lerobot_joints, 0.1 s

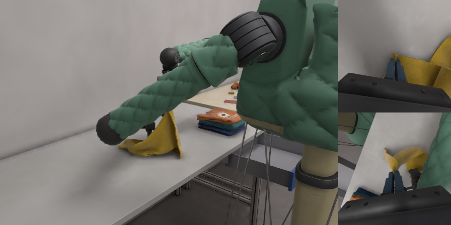R joints 80 30 -94 124 78 -87 -41, 560 20 1062, 0 0 -100, 71 71 0, 4. L joints 51 24 -76 92 54 -87 -64, 718 -9 816, -1 0 -100, -78 63 0, 4. Torso joints 840. Base. Camera -353 1113 1473, 61 -73 -31, -77 -64 0
{"right_j1.pos": 80.3, "right_j2.pos": 29.9, "right_j3.pos": -93.9, "right_j4.pos": 123.7, "right_j5.pos": 77.7, "right_j6.pos": -87.3, "right_j7.pos": -40.7, "right_grip.pos": 4, "left_j1.pos": 50.7, "left_j2.pos": 23.9, "left_j3.pos": -76.3, "left_j4.pos": 92.1, "left_j5.pos": 54.3, "left_j6.pos": -87.2, "left_j7.pos": -64.1, "left_grip.pos": 4, "t1.pos": 840.4, "forward.pos": 0.0, "left.pos": 0.0, "turn_left.pos": 0.0}

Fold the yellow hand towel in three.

{"right_j1.pos": 80.4, "right_j2.pos": 29.9, "right_j3.pos": -93.6, "right_j4.pos": 123.8, "right_j5.pos": 78.0, "right_j6.pos": -87.6, "right_j7.pos": -39.0, "right_grip.pos": 4, "left_j1.pos": 50.9, "left_j2.pos": 24.2, "left_j3.pos": -75.9, "left_j4.pos": 93.0, "left_j5.pos": 54.5, "left_j6.pos": -87.9, "left_j7.pos": -63.3, "left_grip.pos": 4, "t1.pos": 840.3, "forward.pos": 0.0, "left.pos": 0.0, "turn_left.pos": 0.0}
